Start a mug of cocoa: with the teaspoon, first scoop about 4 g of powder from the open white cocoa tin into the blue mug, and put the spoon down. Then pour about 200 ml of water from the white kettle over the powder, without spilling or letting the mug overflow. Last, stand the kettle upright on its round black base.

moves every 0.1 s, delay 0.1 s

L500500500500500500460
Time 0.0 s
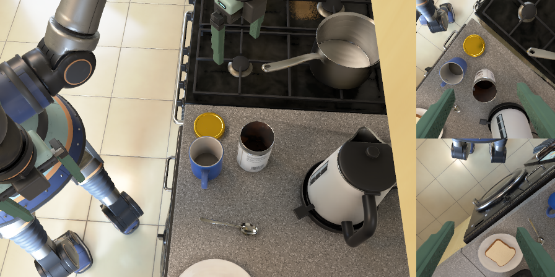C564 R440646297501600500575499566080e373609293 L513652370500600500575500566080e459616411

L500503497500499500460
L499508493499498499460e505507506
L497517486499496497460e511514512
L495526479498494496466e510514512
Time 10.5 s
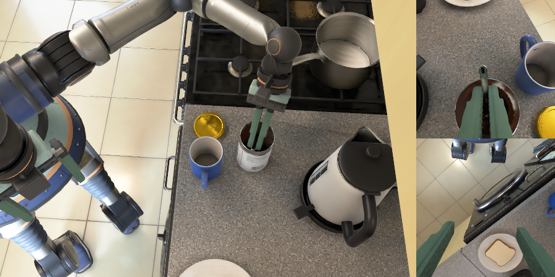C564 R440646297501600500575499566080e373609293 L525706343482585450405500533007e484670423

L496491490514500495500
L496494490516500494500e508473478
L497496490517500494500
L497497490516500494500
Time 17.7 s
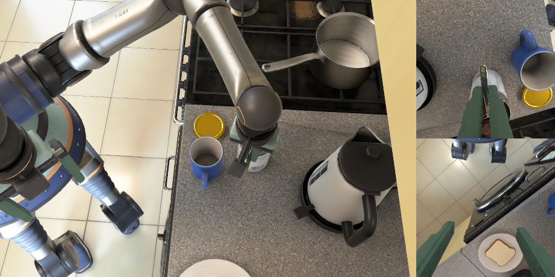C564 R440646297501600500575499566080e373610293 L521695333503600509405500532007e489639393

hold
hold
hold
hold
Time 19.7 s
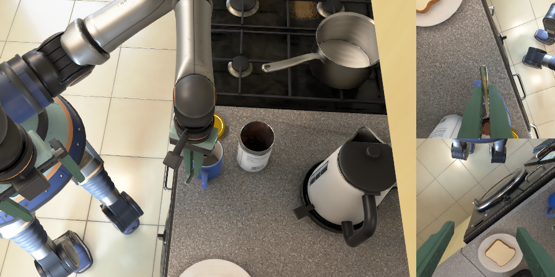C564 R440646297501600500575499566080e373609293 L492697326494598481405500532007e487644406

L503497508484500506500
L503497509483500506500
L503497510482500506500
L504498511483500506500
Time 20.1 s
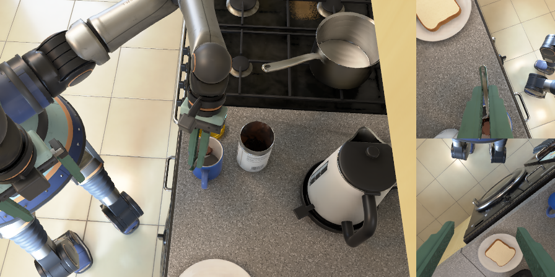C564 R440646297501600500575499566080e373609293 L493695330485588456405500532007e486661420

L504498511484501506500
L504498512483501506500
L504498512483500506500e481545513
L504498512484500506500e481538509
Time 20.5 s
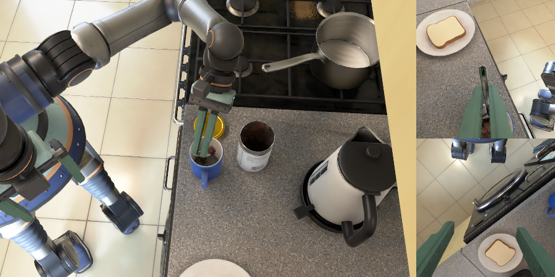C564 R440646297501600500575499566080e373609293 L495694335477572434406500533007e480683428

L505498513484500506500e481536506
L505497513483500506500e481534503
L504497512484500506500
L504497510486500505500
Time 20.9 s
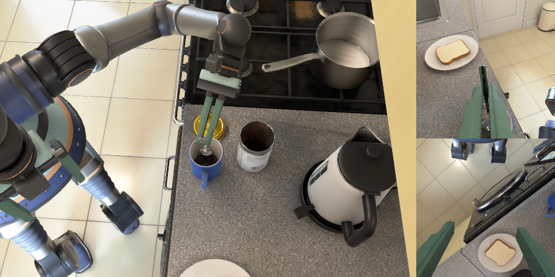C564 R440646297501600500575499566080e373610293 L497693340472551418405500532007e471700431

L503498508490500504500
L502499505494500502500
hold
hold
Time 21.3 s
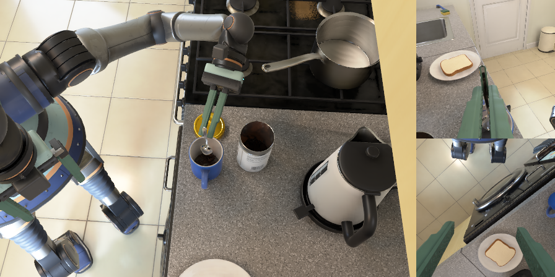C564 R440646297501600500575499566080e373609293 L498692343470538412405500532007e466708430

hold
L499495500
L499488499501500500500
L499477498502500500500
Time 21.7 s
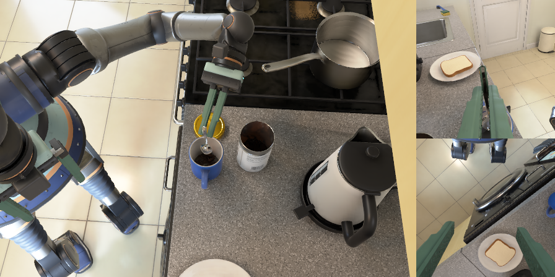C564 R440646297501600500575499566080e373609293 L497691343470538412405500532007e466707430

L501468498503500499500
L511465499505500498500
L522467500505500498500
L535479501504500499500
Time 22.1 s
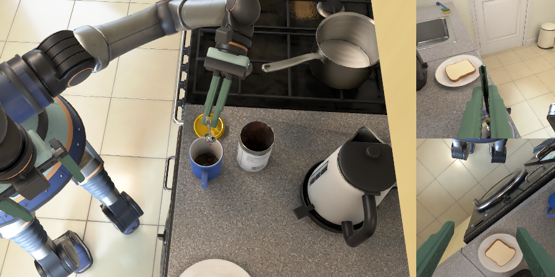C564 R440646297501600500575499566080e373609293 L501677343471544415405500532007e474697430

L544491502503500499500
L543498502503500499500
L538500502503500499500
L527500502
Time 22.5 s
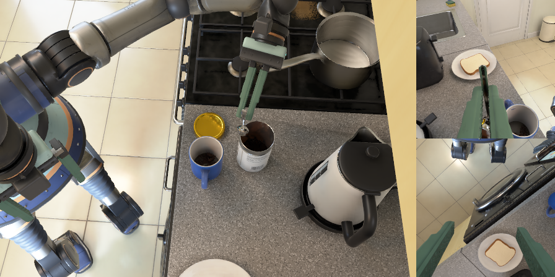C564 R440646297501600500575499566080e373609293 L518673344471549418406499533007e481679427

L516500501501499499500
L508501500
hold
L500500500
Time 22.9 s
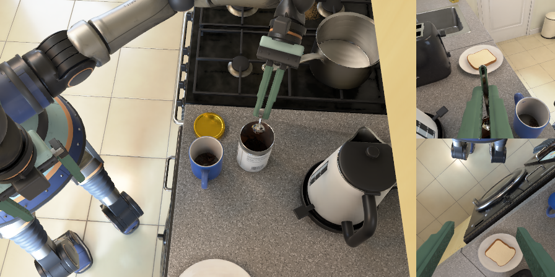C564 R440646297501600500575499566080e373609293 L525673344472550418405500532007e483671424

hold
L500501500
L500506500
L499514499
L499525499499500500500
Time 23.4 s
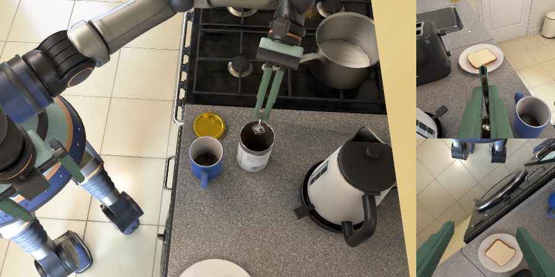C564 R440646297501600500575499566080e373609293 L525675344472550418405500532007e483671425

L500534498
L500539498
L499539498499501500500
L499533499e496508504
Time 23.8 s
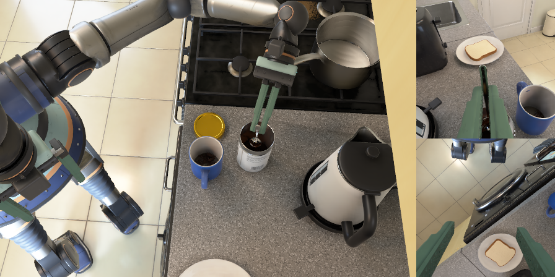C564 R440646297501600500575499566080e373609293 L524690343472549418405500532007e482679426

L500525499
L500521499
L500519500
L500519500
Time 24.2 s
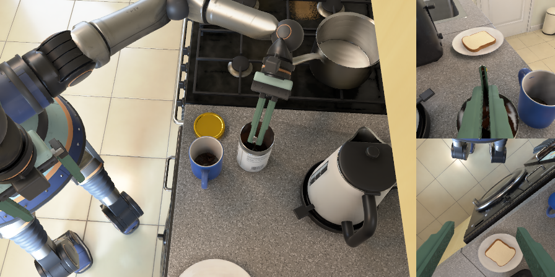C564 R440646297501600500575499566080e373609293 L524702343471549417406500533007e480681428

L500519500
L501514500502499500500
L501509501506499498500
L501506502510500496500
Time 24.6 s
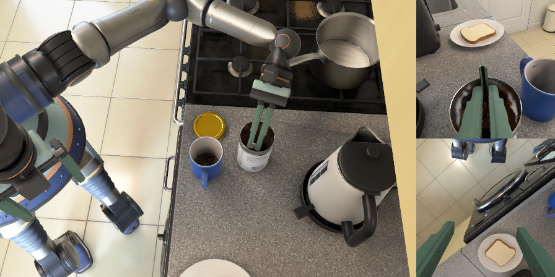C564 R440646297501600500575499566080e373609293 L524709343472551418405500532007e480683428

L501505503513500495500
L502505504516500495500
L502504506516500495500
L501501505514500495500
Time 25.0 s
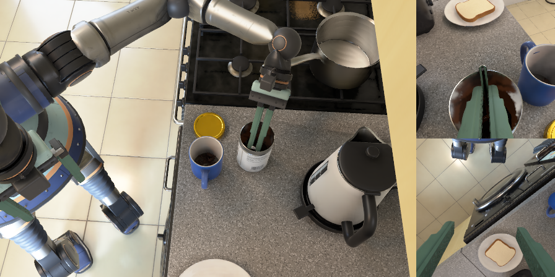C564 R440646297501600500575499566080e373609293 L525711345476568431405500532007e481679427

L501498503511500496500
L500492498509500496500
L498488495508500497500
L497486493509500497500
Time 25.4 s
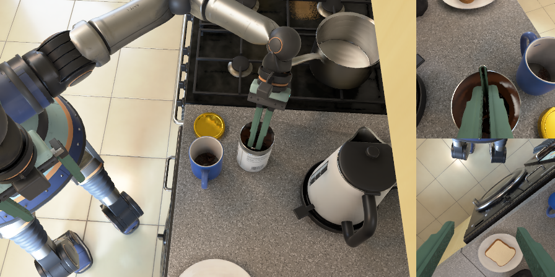C564 R440646297501600500575499566080e373609293 L525709345481580443405500532007e483674425

L497487492511500496500
L497489491513500495500
L497491491515500495500
L496493490516500495500
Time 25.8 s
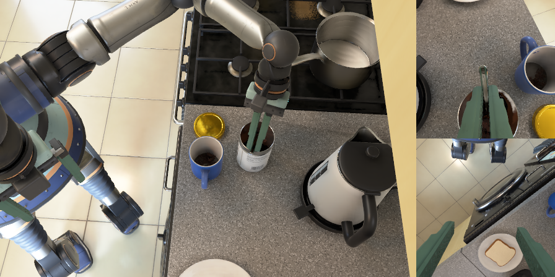C564 R440646297501600500575499566080e373609293 L524704341486590459405500532007e486664420

L496495490516500494500
L496497491517500494500
L497498491517500494500
L498497491516500494500e502476469
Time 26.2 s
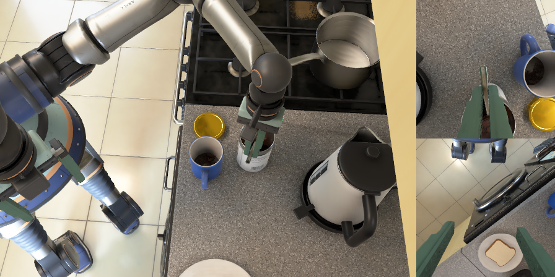C564 R440646297501600500575499566080e373609293 L522702337494598483405500533007e488649410

L497496492515500494500
L498491494513500495500
L499485496510500496500
L499484498507500498500
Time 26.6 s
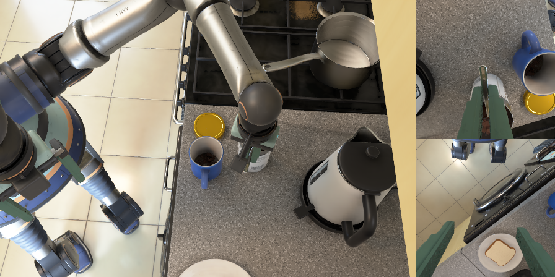C564 R440646297501600500575499566080e373610293 L521698334502600505405500533007e488639396

L499486499504500499500
L499492499
hold
hold
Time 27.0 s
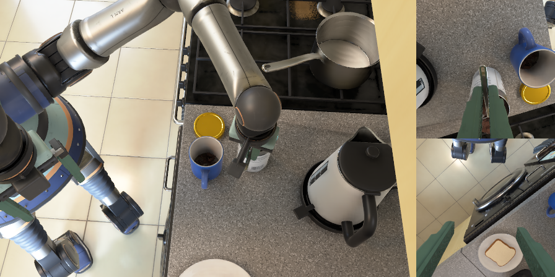C564 R440646297501600500575499566080e373610293 L521694333503599510406500533007e487635391

hold
hold
hold
L501500501498500501500
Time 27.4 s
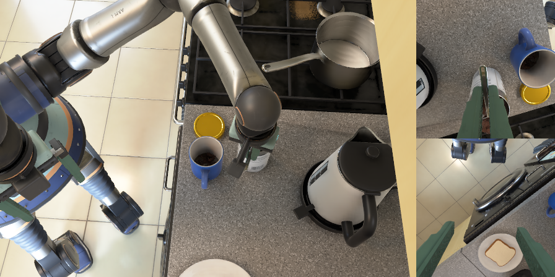C564 R440646297501600500575499566080e373610293 L521694333503599510406500533007e487635391

L501501501495500502500
L501502501491500503500
L500502501488500504500
L501502503486500505500
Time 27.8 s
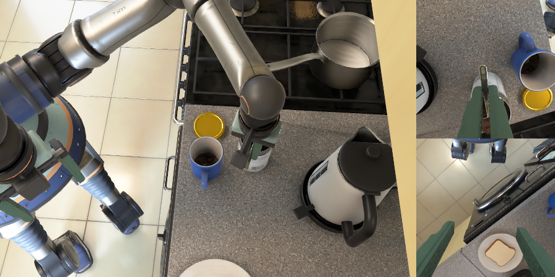C564 R440646297501600500575499566080e373610293 L521694334500600500405500533007e487637395

L501501504484500506500
L502500505483500506500
L502499507483500506500
L502498507484500506500
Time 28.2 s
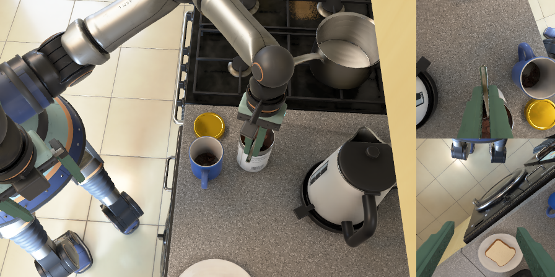C564 R440646297501600500575499566080e373610293 L522695336492597475405500532007e488646407

L502498507484500506500
L503498508483500506500
L503498509483500506500
L504498510483500506500
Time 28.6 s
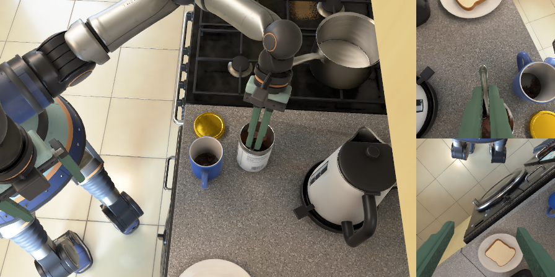C564 R440646297501600500575499566080e373610293 L523694339484586452405500532007e486658418

L504499510483500506500
L503500510484500506500
L503500511484500506500
L504500511483501506500
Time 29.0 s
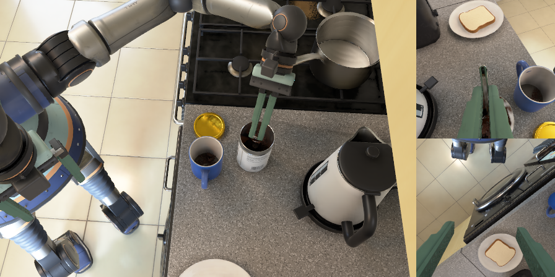C564 R440646297501600500575499566080e373610293 L524693344477569431405500532007e484671424

L504500511484501506500
L504500510485500506500
L503500509487500505500e494511505
L502500507491500503500
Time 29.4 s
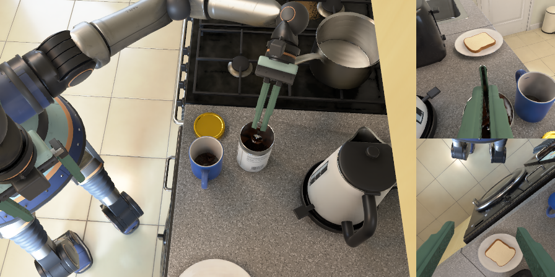C564 R440646297501600500575499566080e373610293 L526693348471548417405500532007e481681427

L501500504495500502500
L499503497499500501500
L497508490503500499500
L495514486506500498500
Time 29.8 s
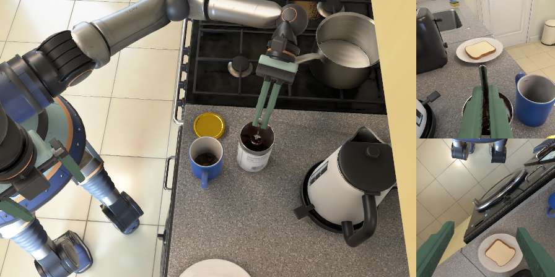C564 R440646297501600500575499566080e373609293 L526694349471542414405500532007e480683428

L495519486507500498500
L497521491504500498500
L499520496502500499500
L499518499
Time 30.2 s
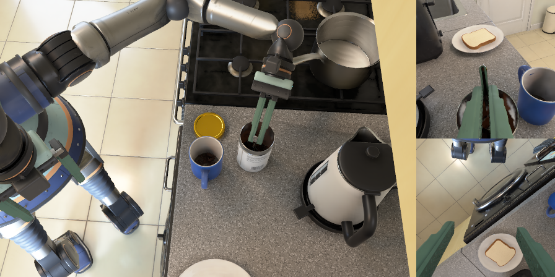C564 R440646297501600500575499566080e373609293 L525703344472550418405500533007e480682428

L500516499502500499500
L500512500505500498500
L500507500509500497500
L501504502514500495500
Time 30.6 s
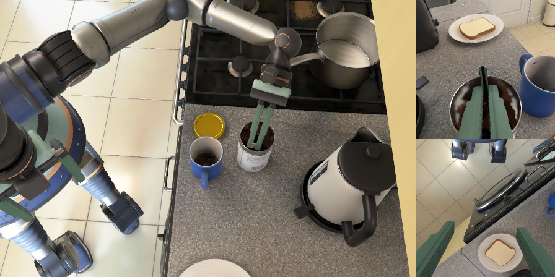C564 R440646297501600500575499566080e373609293 L524709344473555421405500533007e480682428

L502504504517500494500
L502504505516499494500
L502503505514499495500
L500498502512500496500
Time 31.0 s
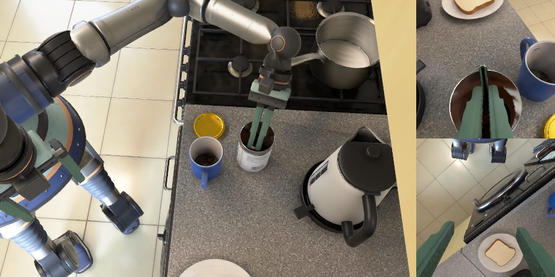C564 R440646297501600500575499566080e373609293 L525711345478573436405500532007e482678426

L499491497510500496500
L498487494509500497500
L497486493510500497500
L497488491512500496500
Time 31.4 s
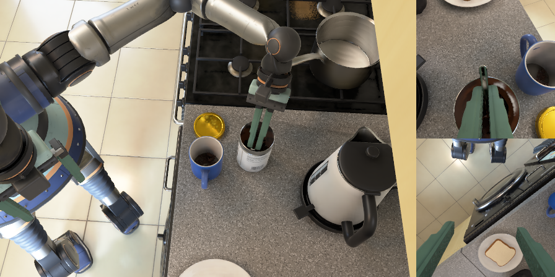C564 R440646297501600500575499566080e373609293 L525707344482584448405500532007e484671424

L497489490514500495500
L496492490516500494500
L496495489517500494500
L496496490517500494500e505470473
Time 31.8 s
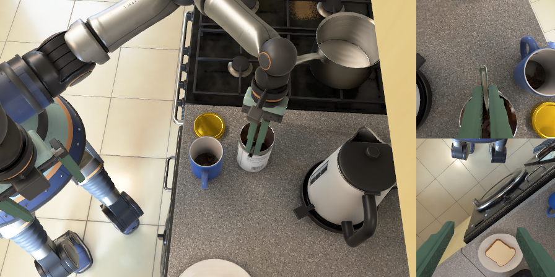C564 R440646297501600500575499566080e373609293 L523702339489594469405500532007e487658416

L497497491517500494500e504473471
L497498491517500494500e502474469
L497496492516500494500
L497491494514500495500
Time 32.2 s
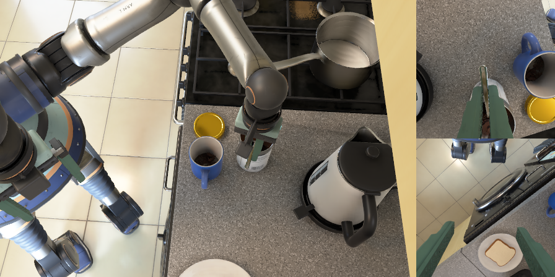C564 R440646297501600500575499566080e373609293 L522701335498600495405500532007e489644403

L498485495511500496500
L499483497507500497500
L500486499504500498500
L500492500
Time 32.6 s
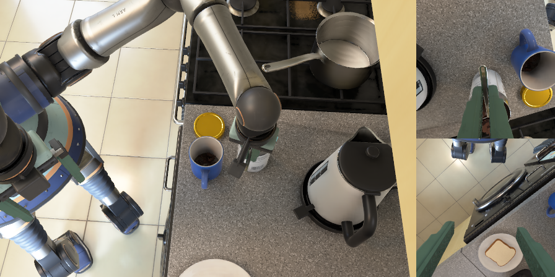C564 R440646297501600500575499566080e373609293 L521695333503600509405500532007e488637393

L500497500
hold
hold
hold
